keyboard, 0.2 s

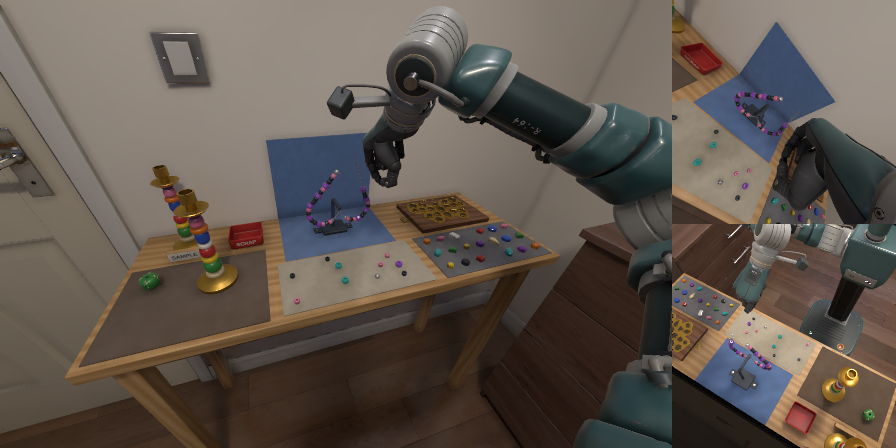R 88 193 426, 17 98 2, -31 3 95, 1, tips 18 34 106, 19 56 108, 6 45 65, -10 41 58, -22 41 52. Base. Head -18 33. Camera 402, 0 55 83, 100 0 0

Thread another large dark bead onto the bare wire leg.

> a15 r19 w36 q5 l3 x1
